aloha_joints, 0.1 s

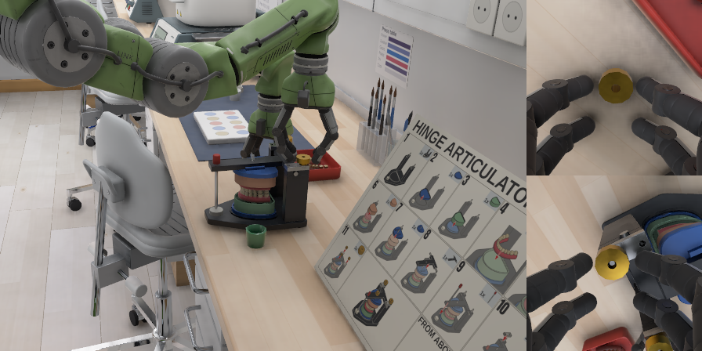R joints -26 13 41 56 125 142 -3, 523 21 994, -1 0 -100, -90 43 0, 32, tips 18 -24 147, 18 24 147, -18 23 146, -18 -23 147. L joints 3 -3 49 45 145 110 -85, 521 219 866, 0 0 -100, 68 -73 0, 32, tips 19 24 147, 18 -24 147, -18 -23 147, -18 23 146. Torso joints 828. Base. Camera 150 -924 1396, 27 87 -41, 96 -28 4
[0.048, -0.060, 0.847, 0.787, 2.523, 1.916, -1.489, 0.25, 0.019, 0.024, 0.147, 0.018, -0.024, 0.147, -0.018, -0.023, 0.147, -0.018, 0.023, 0.146, -0.460, 0.219, 0.714, 0.977, 2.178, 2.471, -0.055, 0.25, 0.018, -0.024, 0.147, 0.018, 0.024, 0.147, -0.018, 0.023, 0.146, -0.018, -0.023, 0.147, 0.828, 0.000, 0.000, 0.000]

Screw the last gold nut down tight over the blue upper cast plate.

[0.048, -0.060, 0.847, 0.788, 2.523, 1.916, -1.489, 0.26, 0.019, 0.024, 0.147, 0.018, -0.025, 0.146, -0.018, -0.023, 0.147, -0.018, 0.023, 0.146, -0.472, 0.150, 0.822, 0.924, 2.198, 2.442, -0.542, 0.25, 0.018, -0.024, 0.147, 0.018, 0.024, 0.147, -0.018, 0.023, 0.146, -0.018, -0.023, 0.147, 0.828, 0.000, 0.000, 0.000]
